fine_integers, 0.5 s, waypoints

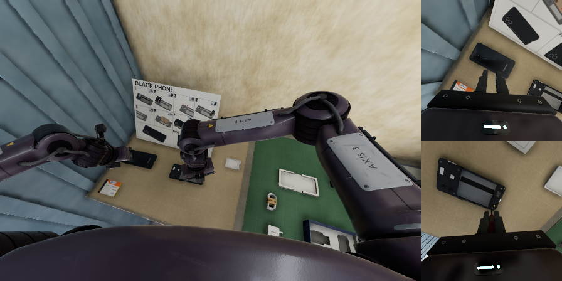R 359 76 906, 0 0 -100, 35 -94 0, 10. L 402 382 971, 44 12 -89, 26 -97 0, 17. Base. Head 5 54. Camera 127 9 1510, 58 5 -81, 9 -100 0
35897,7609,90628,-30924,-5527,-46,1047,40166,38195,97077,-29724,-3873,-7110,1744,0,0,0,886,9421

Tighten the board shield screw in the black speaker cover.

35987,7737,90161,-29319,11303,-14,14,40175,38238,97063,-29730,-3879,-7100,1744,-4,-2,-2,911,9425
